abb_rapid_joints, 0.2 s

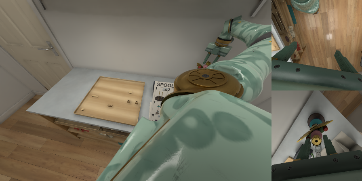R joints 79 121 -86 54 -111 105 4, 5 -799 267, -1 1 -100, -97 24 1, 37. L joints 136 61 -109 125 154 -115 99, 349 264 376, 0 0 -100, 0 100 0, 110. Torso joints 386. Base. Head -55 48. Camera 95 -65 601, 38 -55 -74, -82 -57 0
T_ROB_R: MoveAbsJ [78.6,121.1,-86.4,54.1,-110.6,105.4,3.5], vmax, fine, tool0;
T_ROB_R: g_MoveTo 36.8;
T_ROB_L: MoveAbsJ [136.1,61.3,-109.3,124.9,153.6,-114.8,99.1], vmax, fine, tool0;
T_ROB_L: g_MoveTo 110.0;
Set_torso [385.8];
Set_base [0.0,0.0,0.0];
Set_head [-54.9,48.0];

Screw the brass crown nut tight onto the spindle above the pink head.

T_ROB_R: MoveAbsJ [77.4,121.1,-86.4,54.3,-109.5,104.8,-19.9], vmax, fine, tool0;
T_ROB_R: g_MoveTo 0.0;
Set_base [0.1,0.1,0.0];
